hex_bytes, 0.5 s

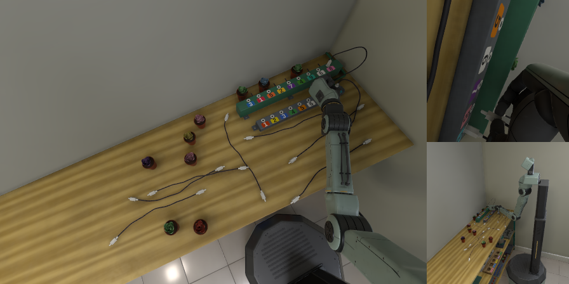R 413 768 550, 69 33 64, -69 2 73, 0, tips 22 42 129, 25 66 132, 9 53 79, -13 51 70. Base. Camera 840, -10 92 37, 99 11 0

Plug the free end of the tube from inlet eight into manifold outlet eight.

800800800800800800FFF80F8287D98147D97DA80180D7EA8007FF7EA800800800
